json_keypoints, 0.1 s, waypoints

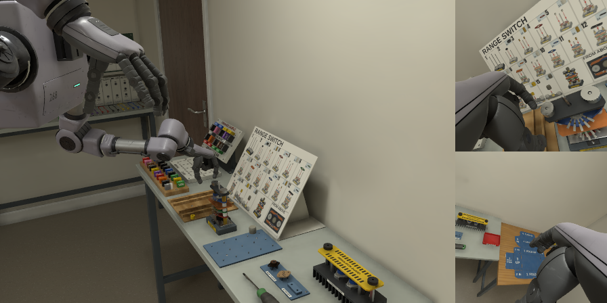R 325 -310 599, 0 0 -100, 100 0 0, 96, tips 15 -12 123, 26 105 124, 5 106 125, -16 106 122, -40 102 103. L 329 426 166, 5 5 -100, -69 -72 -8, 26, tips 15 -18 124, 23 -75 126, 5 -43 75, -11 -40 66, -27 -37 59. Base. Camera 550 -956 752, -10 94 -33, 100 9 -4
{"right": {"points": [325.4, -310.1, 718.9, 267.4, -310.0, 598.9, 383.4, -310.0, 598.9], "thumb": [15.0, -12.0, 123.1], "index": [25.9, 105.4, 124.4], "middle": [5.0, 106.3, 125.3], "ring": [-16.1, 106.2, 121.7], "little": [-39.7, 102.0, 103.2]}, "left": {"points": [322.3, 419.7, 285.5, 312.9, 409.7, 164.1, 344.4, 442.6, 167.5], "thumb": [14.9, -18.4, 124.4], "index": [23.0, -75.0, 125.8], "middle": [5.0, -43.2, 74.5], "ring": [-11.3, -40.3, 65.8], "little": [-26.9, -37.2, 59.5]}, "base": [0.0, 0.0, 0.000]}

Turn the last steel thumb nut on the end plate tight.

{"right": {"points": [324.9, -310.5, 719.3, 266.8, -310.5, 599.3, 382.8, -310.5, 599.3]}, "left": {"points": [329.0, 424.2, 277.8, 314.7, 409.7, 157.3, 346.5, 443.0, 158.3], "thumb": [14.7, -18.1, 124.4], "index": [23.1, -74.8, 125.8], "middle": [5.0, -43.2, 74.6], "ring": [-11.5, -40.4, 65.8], "little": [-27.2, -37.1, 59.6]}, "base": [0.1, -0.3, 0.000]}
